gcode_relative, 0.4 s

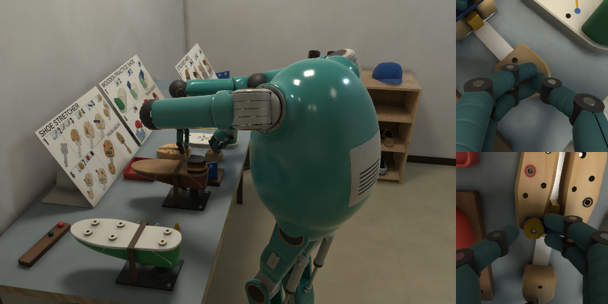R 488 82 57, 0 0 -100, 62 -79 0, 26, tips 0 -22 146, 12 21 147, -12 21 146. L 376 -1 61, 55 -16 -82, -29 -96 -1, 0, tips 0 6 145, 12 -3 146, -12 -3 146. Base. Camera -641 1038 834, 60 -64 -48, -73 -68 0

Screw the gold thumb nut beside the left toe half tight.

T1 G91 G1 X-0.5 Y-1.3 Z1.5 A0.3 B-0.2 C44.0 S26.4
